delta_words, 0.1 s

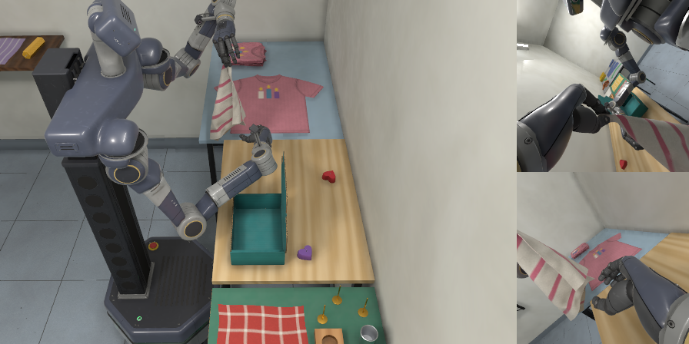R -50 1028 1241, -65 37 66, 71 1 70, 34, tips 15 23 125, 21 71 125, 4 71 125, -13 72 122, -28 74 110. L -114 793 1333, 26 84 -47, 23 42 88, 0, tips 15 -42 124, 21 -50 126, 8 -49 127, -12 -47 121, -28 -49 109. Base. Camera 1178, -1 70 71, 100 1 0

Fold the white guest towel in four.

R down 1 away 1 open 1t500500499i500501500m500500500r500500500l500500500 L right 0t505469484i498519491m497511494r500500500l500500500 B500500500
